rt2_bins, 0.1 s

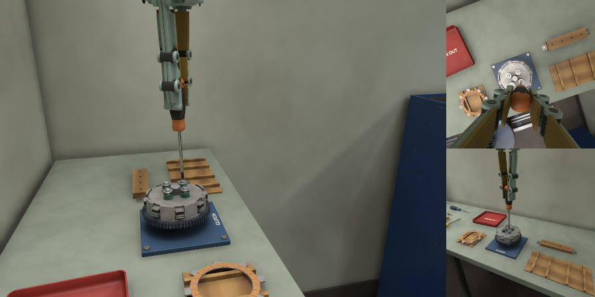R 799 -36 277, 0 0 -100, 21 -98 0, 31. Base. Camera 429 524 395, 42 -85 -32, -90 -44 0

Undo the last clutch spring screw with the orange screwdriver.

0 128 128 128 128 128 96 224 128 128 128
